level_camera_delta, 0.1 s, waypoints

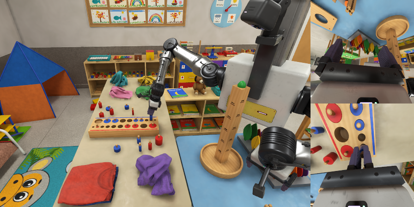R -31 633 947, -28 96 -1, -4 0 100, 11. L 361 467 353, 32 91 24, -60 0 80, 94. Base. Camera 754, 0 51 86, 100 0 0

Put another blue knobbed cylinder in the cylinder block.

R500512500500500500489 L500500500499500501500 B500500500
